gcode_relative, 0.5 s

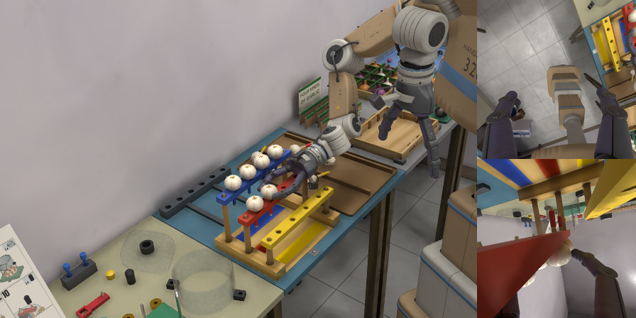R 530 -249 165, 95 21 -23, -17 97 20, 47, tips 0 -32 146, 0 31 146. L 399 92 429, 0 0 -100, 0 -100 0, 126, tips 0 75 146, 0 -74 147. Base. Camera 989 771 994, -29 -79 -54, -91 40 -8

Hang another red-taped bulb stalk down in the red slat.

T1 G91 G1 X-10.6 Y-3.0 Z6.0 A-0.5 B0.5 C0.0 S50.9
